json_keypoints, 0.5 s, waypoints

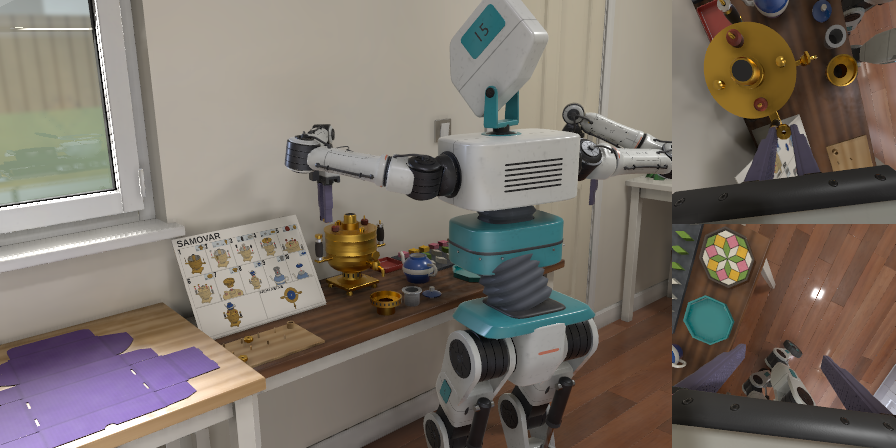R 220 -360 299, 0 0 -100, -85 -53 0, 128. L 493 339 266, 0 0 -100, -100 -8 0, 23. Base. Camera -1276 957 730, 91 -33 -25, -35 -93 -4
{"right": {"points": [220.1, -359.7, 418.7, 283.2, -320.3, 298.9, 157.6, -398.7, 298.5]}, "left": {"points": [493.0, 339.2, 385.6, 471.0, 337.4, 265.7, 514.0, 341.1, 265.6]}, "base": [0.0, 0.0, 0.000]}

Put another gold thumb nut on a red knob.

{"right": {"points": [220.3, -359.1, 419.0, 283.3, -319.6, 299.3, 157.8, -397.9, 298.8]}, "left": {"points": [531.7, 297.1, 390.7, 522.3, 293.1, 270.7, 540.9, 300.4, 270.7]}}
